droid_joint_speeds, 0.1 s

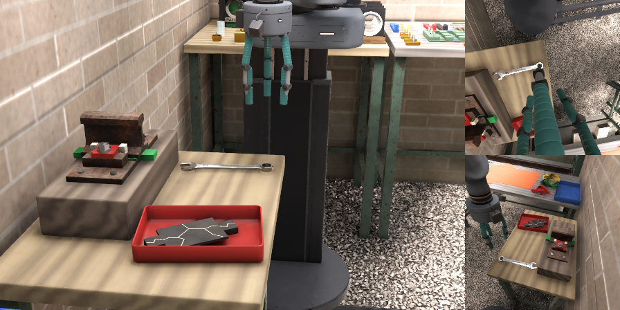R joints -37 67 18 143 -6 22 111, 384 -21 179, 0 0 -100, -55 84 0, 70. Torso joints 803. Base. Camera 1583 81 521, -92 -14 -37, -14 99 -1

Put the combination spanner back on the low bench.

[-0.14, 0.16, 0.02, -0.07, -0.01, 0.06, -0.04, 0.46, 0.002, 0.000, 0.000, 0.00]
